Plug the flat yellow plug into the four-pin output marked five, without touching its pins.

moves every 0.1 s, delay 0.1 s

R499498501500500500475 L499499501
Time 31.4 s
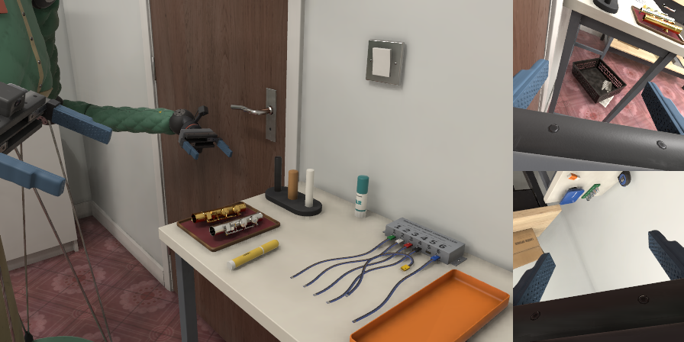C521 R449545381592539493514484598110e282559354 L465615583555526421421484440110e312594652

R502500502504500500500
R506502504510501501500
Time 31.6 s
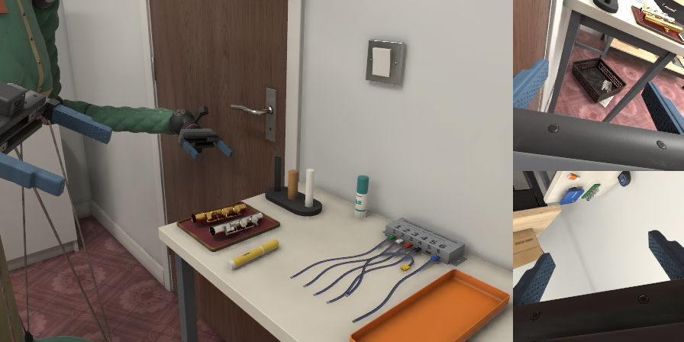C521 R450545381592539494514483598108e282558354 L465614583555526421421484440110e312594652

R515505508523502502500
R524509513536504503500e531520499
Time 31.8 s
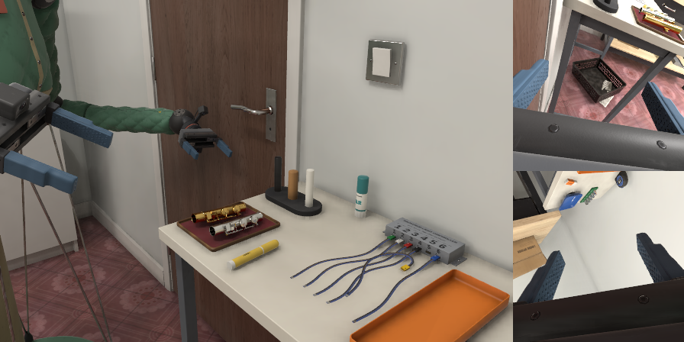C521 R452546382592540497515473595085e284559353 L465614583555526421421484440110e312594652

R530511515544505506500e539526501
R532512517547506509500e543527503
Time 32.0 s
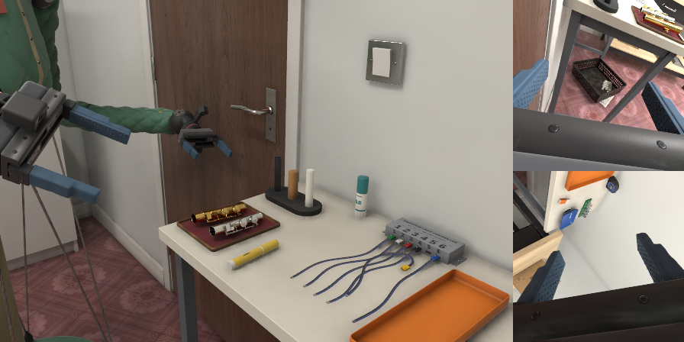C521 R458549385590542506520447582085e290563353 L465615583555526421421484440110e312594652

R532512517546507511500e544525504
R533513517546508514500e547527507
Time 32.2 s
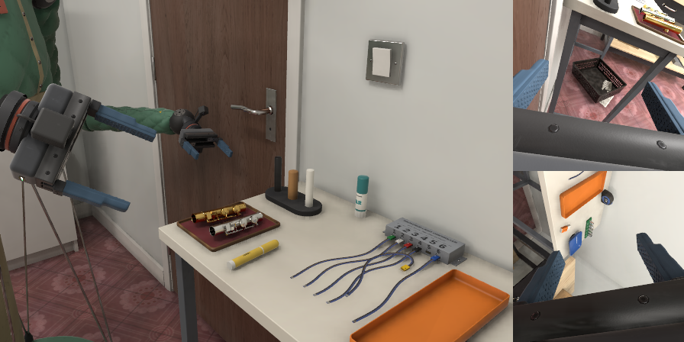C521 R465551388588545517528424559085e299569354 L465614583555526421421484440110e312594652

R532513517544509516500e549526509
R533513517543510518500e550526512
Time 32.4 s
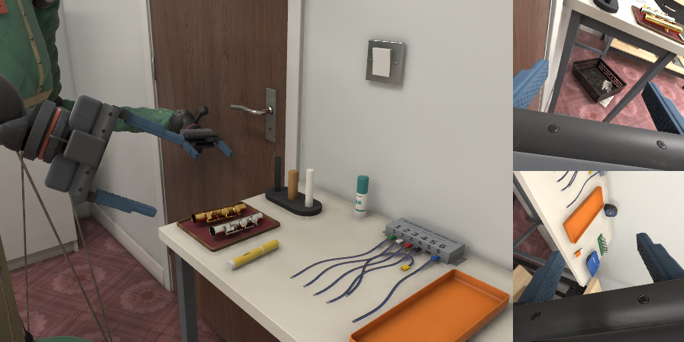C521 R470554390585546525536414537085e309575355 L465615583555526421421484440110e312594652

R533513517540511520500e551525514
R534513518540512523500e553524517
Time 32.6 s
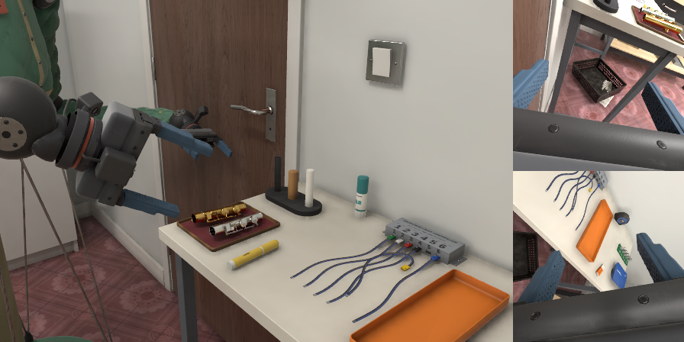C521 R480558394580548536553415497085e319580358 L465614583555526421421484440110e312594652

R533514518538513524500e551522519
R533515518537515525500e551520521
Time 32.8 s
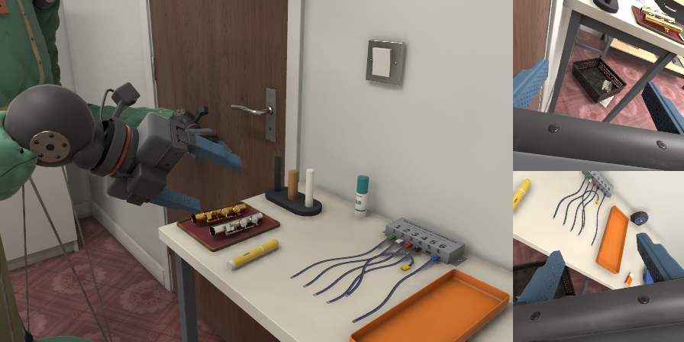C521 R485560397576550541562425476085e330586362 L465614583555526421421484440110e312594652

R534515518536516527500e550519523
R534515518535517528500e550517525
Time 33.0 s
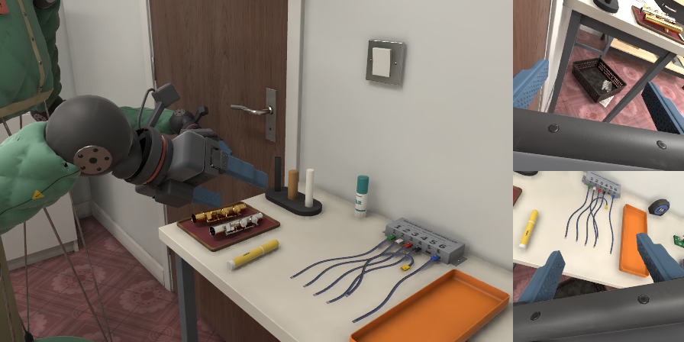C521 R494565402570552549571455446085e340590366 L465615583555526421421484440110e312594652

R534516519533519529500e549515528
R534516518531520529500
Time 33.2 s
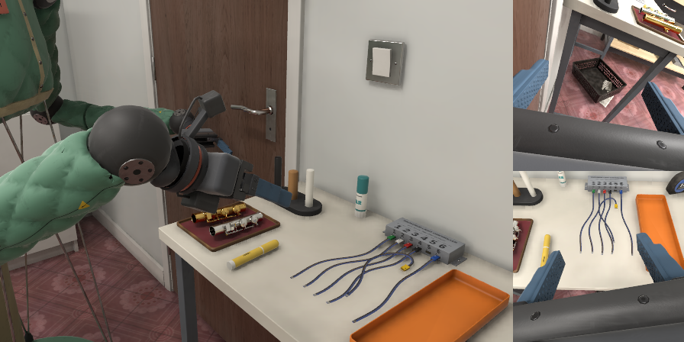C521 R502569405566553554569486429085e351594371 L465615583555526421421484440110e312594652

R535516519531522530500
R534516518529523530500
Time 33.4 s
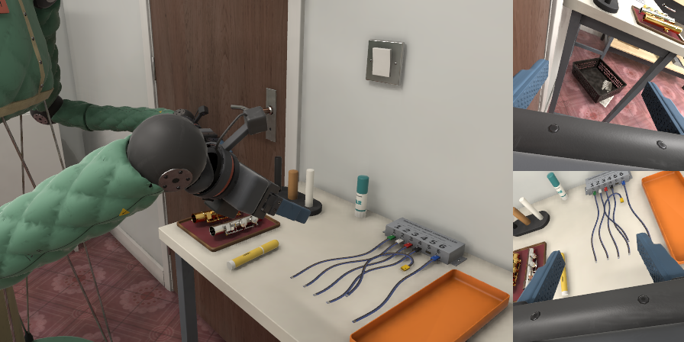C521 R510572409562554557557519420085e360597378 L465615583555526421421484440110e312594652

R533516518528524529500e540511535
R533517519528525530500e540511539
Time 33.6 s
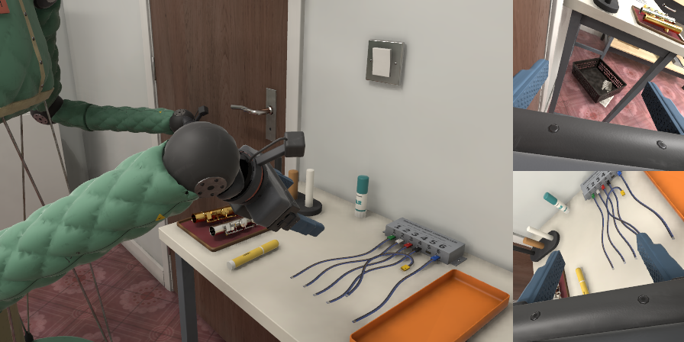C521 R517576413560556558536546419085e369599384 L465615583555526421421484440110e312594652

R533518519527526529500e538509540
R534518519526528529500e537507541
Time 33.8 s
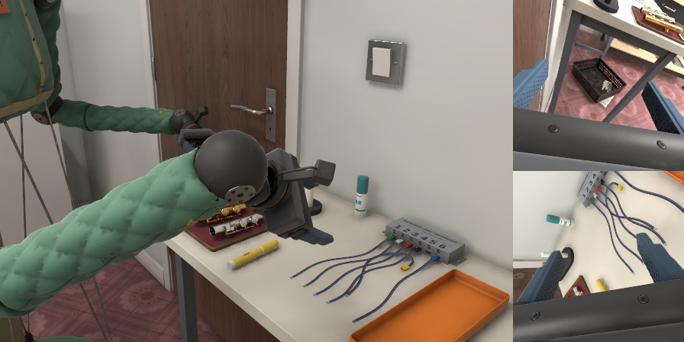C521 R523579416558556559516563424085e377601392 L465615583555526421421484440110e312594652

R533518518525528528500e535506542
R533518518526529528500
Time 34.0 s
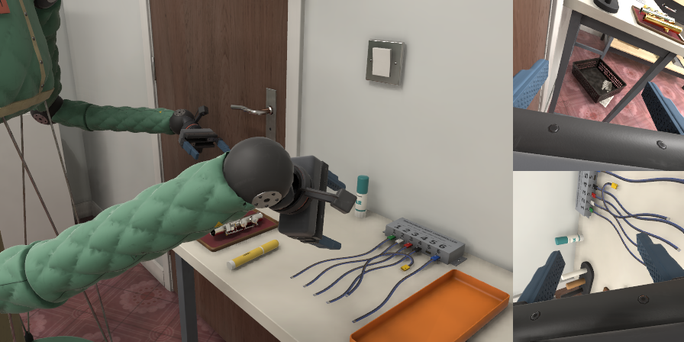C521 R530583420558557558487577437085e384603401 L465615583555526421421484440110e312594652

R534518518526531527500
R534519519525532526500
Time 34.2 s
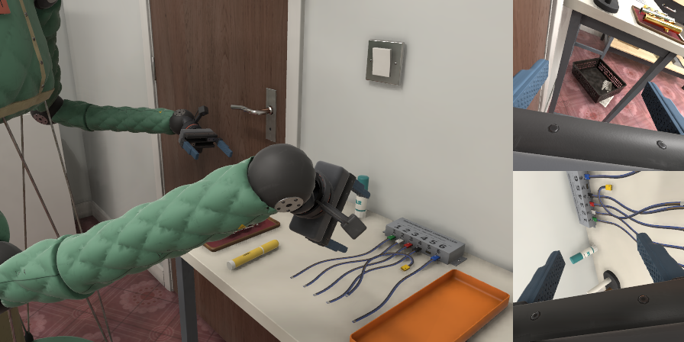C521 R540589425558559557452581465085e391604410 L465615583555526421421484440110e311594652

R533519518525532525500
R533518518525532525500
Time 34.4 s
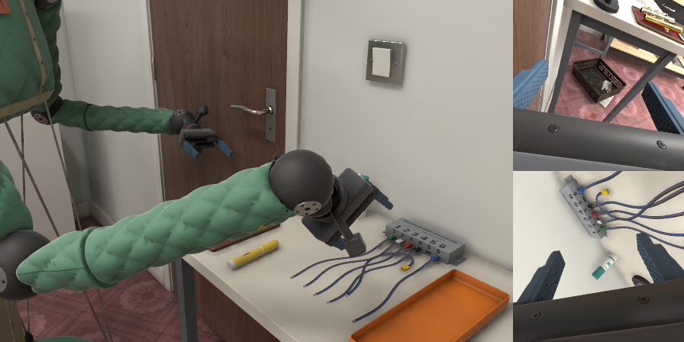C521 R547593430559560554432573493085e397605420 L465615583555526421421484440110e311594652

R530517516522529522500
R525514513518525517500
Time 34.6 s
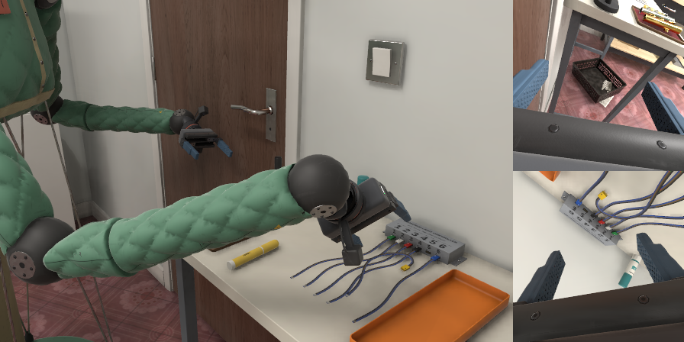C521 R553596433560561552423563515085e403604430 L465615583555526421421484440110e311594652

R517510507513519512500
R510505504508512507500
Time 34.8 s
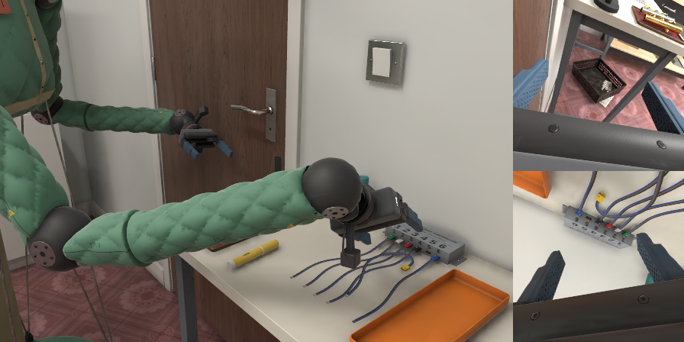C521 R559600436561562550421548538085e408603438 L465615583555526421421484440110e311594652

R504502500504506503500
hold
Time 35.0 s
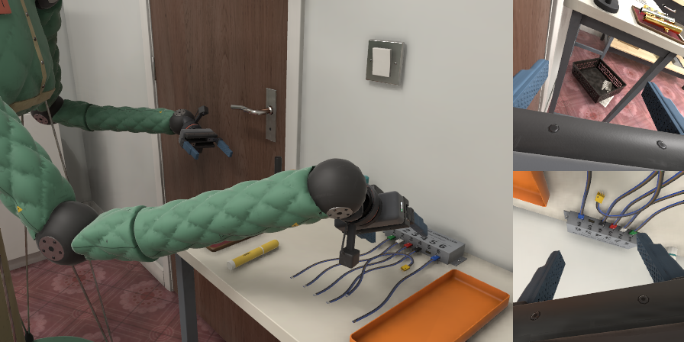C521 R561601438562562548422539549085e410602442 L465615583555526421421484440110e311594652

R499499499
hold
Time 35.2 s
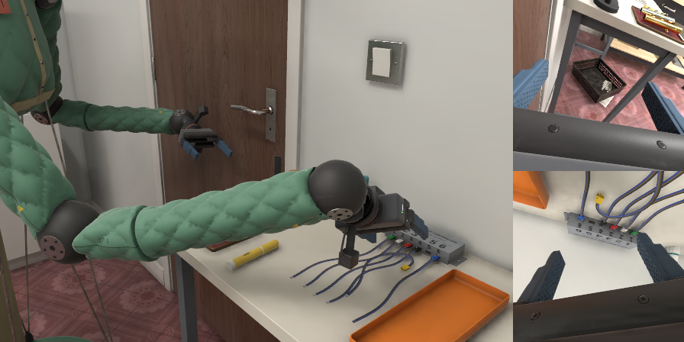C521 R562602437562562548423539550085e411602443 L465615583555526421421484440110e311594652

hold
hold
hold
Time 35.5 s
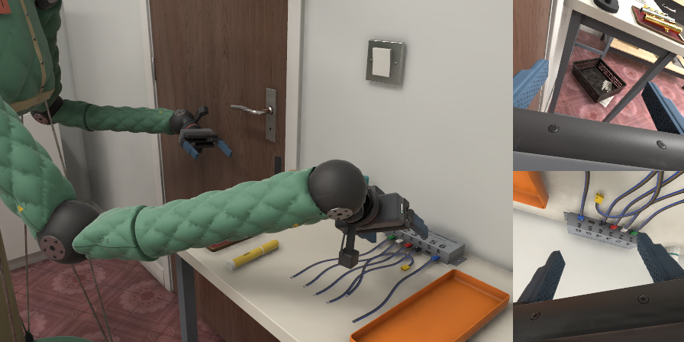C521 R562602438562562548423539550085e410602443 L465615583555526421421484440110e311594652

R498497497
R497497497
hold
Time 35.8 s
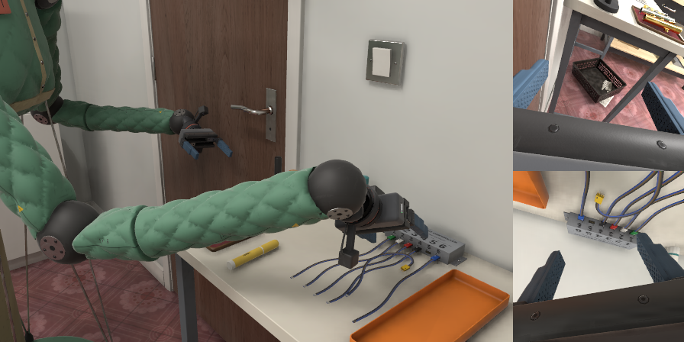C521 R562602437562562548423539550085e410602443 L465615583555526421421484440110e311594652

hold
hold
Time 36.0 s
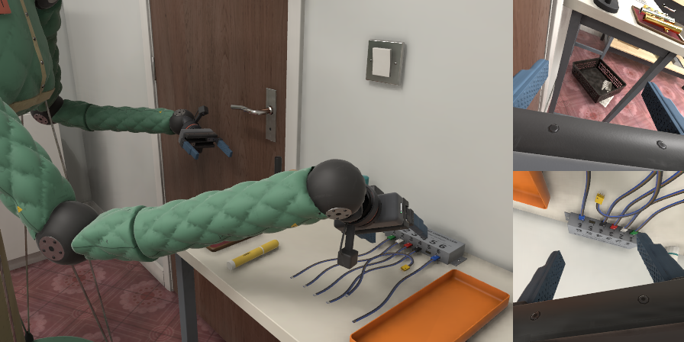C521 R561601437562562548423539550085e410603443 L465615583555526421421484440110e311594652

R500501500499502504460
R502503500498503509460
